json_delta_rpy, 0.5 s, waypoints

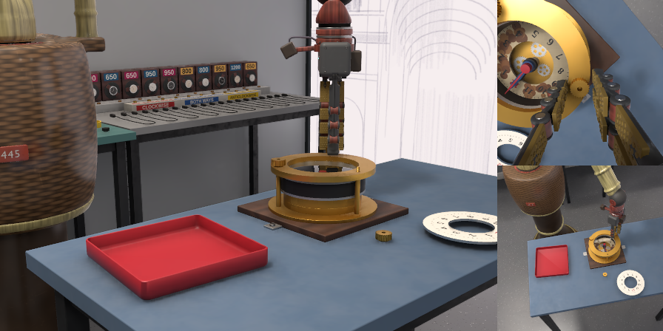R 399 541 113, 0 0 -100, -88 48 0, 32. Camera 1341 -67 334, -88 41 -23, 43 91 -1

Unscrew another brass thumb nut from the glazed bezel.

{"arm": {"position": {"x": -0.3, "y": -0.9, "z": -0.1}, "rotation": {"roll": -0.2, "pitch": -0.1, "yaw": -69.4}}}
